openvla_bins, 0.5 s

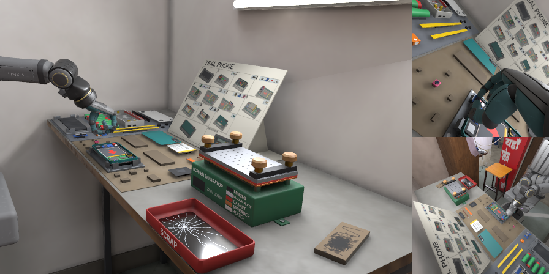R -300 -5 1128, -2 96 28, 85 -13 51, 2, tips 15 27 90, 15 48 92, 5 37 58. Base. Camera 353, 4 -96 -26

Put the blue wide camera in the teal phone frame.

187 150 64 136 136 116 0 128 128 128 128 128 128 128 128 128 128 128 128
